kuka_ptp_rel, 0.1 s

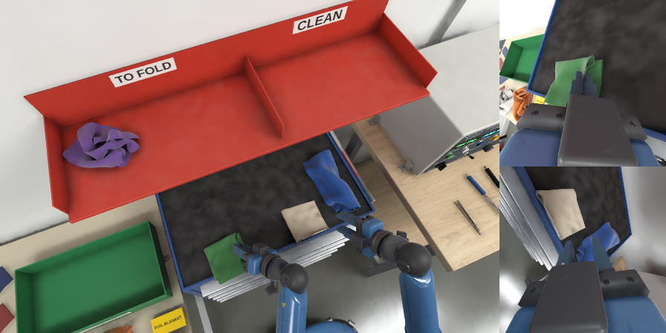R joints 2 -2 134 15 -85 -82, 522 -171 119, 71 24 -66, 70 -18 69, 36. L joints -27 7 102 -48 -80 14, 582 140 33, 68 48 -56, 9 -81 -58, 5. Torso joints 740. Base. Camera 390 156 991, 42 -14 -90, -37 -93 -2

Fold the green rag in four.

R: GRIP(36.5)
L: PTP_REL {A1 -0.29, A2 0.15, A3 -0.44, A4 -0.17, A5 -0.02, A6 0.40}
L: GRIP(2.8)
